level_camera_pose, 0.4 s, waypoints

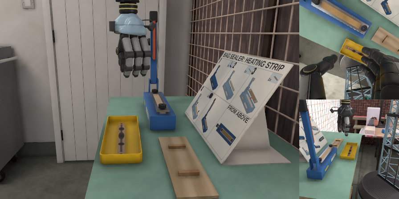R -67 120 837, 1 100 0, 49 0 -87, 71, tips 0 -47 176, 30 45 178, 0 47 178, -30 45 178. Camera 1094, 0 27 96, 100 -2 0
R483530459501600500549500413071t500500500i500500500m500500500r500500500

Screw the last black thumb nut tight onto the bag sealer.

R482530459500600500549500413070t500499500m500498500
